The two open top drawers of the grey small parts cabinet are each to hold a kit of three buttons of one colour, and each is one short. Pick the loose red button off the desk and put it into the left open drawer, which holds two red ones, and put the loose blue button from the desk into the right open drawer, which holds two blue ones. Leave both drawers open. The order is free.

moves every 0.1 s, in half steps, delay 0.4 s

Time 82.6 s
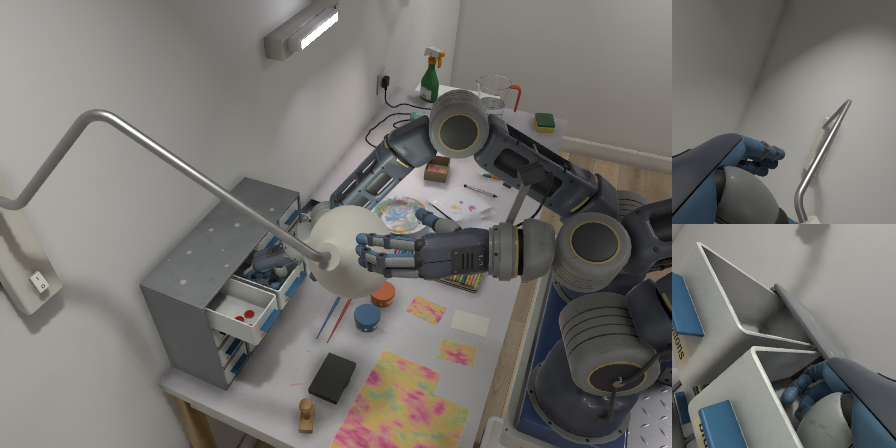C542 R456723439476597494403476497016t514519591i514559592m505536559r491534552e551628448 L516616367436526572576512564081t513510603i518411604m503411605r489410602e646597356

R508460499500500503500
R511442499500500507500
R514434498500500507500
R516430499501500506500
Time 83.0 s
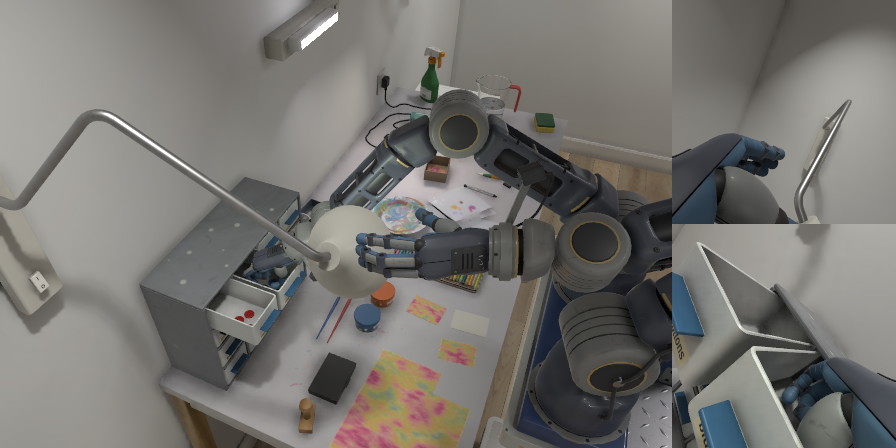C542 R456723439476597494403476497016t514519591i514559592m505537562r491533555e551628448 L516616367436526572576512564081t513510603i518411604m503411605r489410602e646597356

R517428498501500506500t500498500i500503500
R522426494499500504500
R530426490499500504500
R539424489501500506500
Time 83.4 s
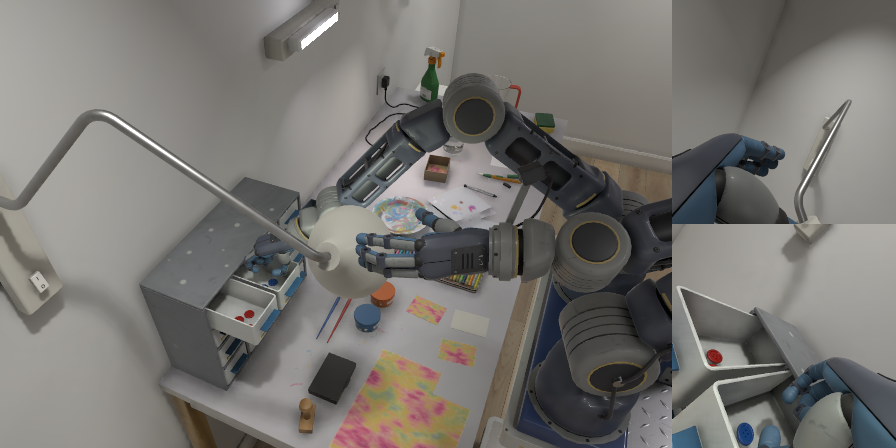C542 R458710439472596494404472497016t514519591i514559592m505537562r491533555e556621448 L516616367436526572576512564081t513510603i518411604m503411605r489410602e646597356

R544426486
R538444486500500503500
R529464489
R515482494499500502500
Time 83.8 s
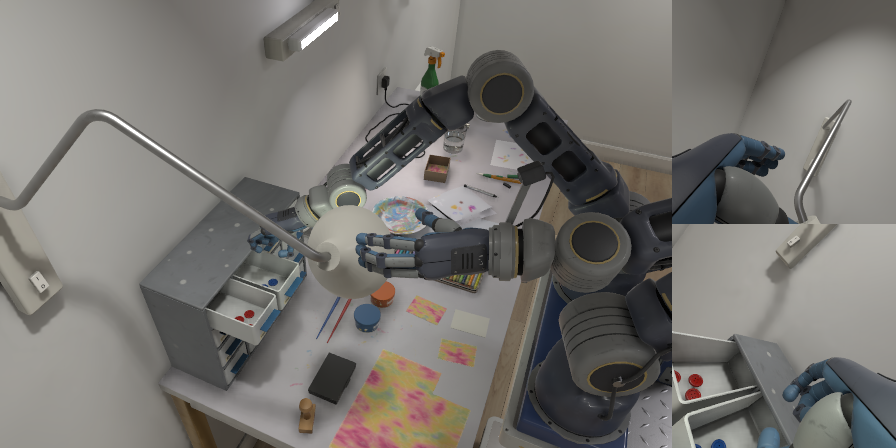C542 R463695438468595494405468497019t514517591i514562592m505537562r491533555e565610447 L516616367436526572576512564081t513510603i518411604m503411605r489410602e646597356

hold
R503498500
hold
hold
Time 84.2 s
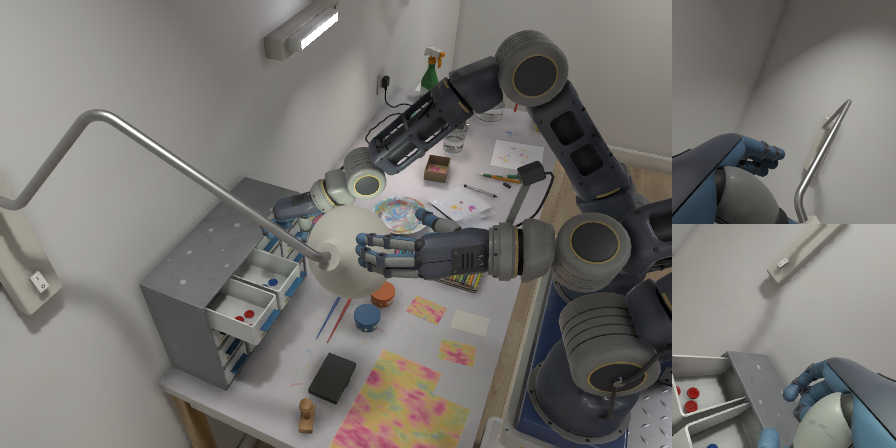C542 R470685435467594494406466497019t514517591i514562592m505537562r491533555e575601444 L516616367436526572576512564081t513510603i518411604m503411605r489410602e646597357

hold
hold
hold
hold
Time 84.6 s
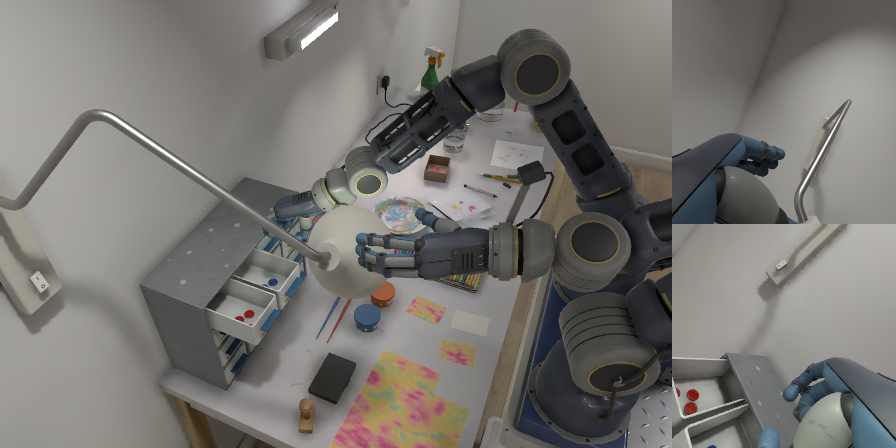C542 R470684435466594494406466497019t514517591i514562592m505537562r491533555e575601444 L516616367436526572576512564081t513510603i518411604m503411605r489410602e646597357

hold
hold
hold
hold
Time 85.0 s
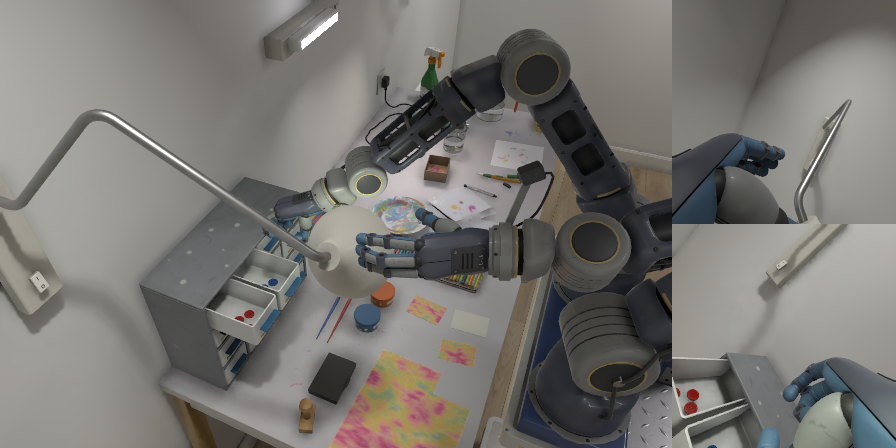C542 R470684435466594494406466497019t514517591i514562592m505537562r491533555e575601444 L516616367436526572576512564081t513510603i518411604m503411605r489410602e646597357

done
